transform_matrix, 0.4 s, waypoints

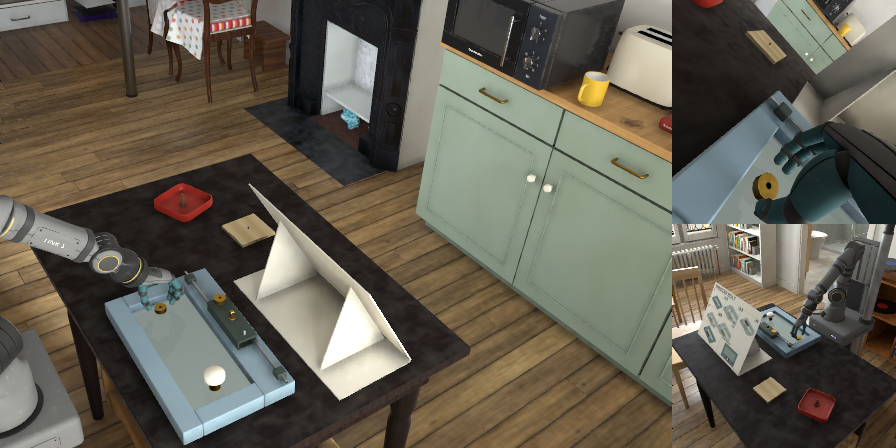R 414 69 785, 0 0 -100, 100 -2 0, 36, tips 12 15 104, 20 64 105, 5 63 105. Base. Camera 5 -1025 1851, 50 63 -59, 81 -58 8
matrix: 0.018 1.000 0.003 0.414 1.000 -0.018 0.003 0.069 0.003 0.003 -1.000 0.785; gripper: 0.036; thumb: 0.012 0.015 0.104; index: 0.020 0.064 0.105; middle: 0.005 0.063 0.105
base: 0.000 0.000 0.000

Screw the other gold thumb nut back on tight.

matrix: 0.021 1.000 0.003 0.414 1.000 -0.021 0.004 0.069 0.004 0.003 -1.000 0.771; index: 0.021 0.063 0.105
base: 0.000 0.000 -0.001
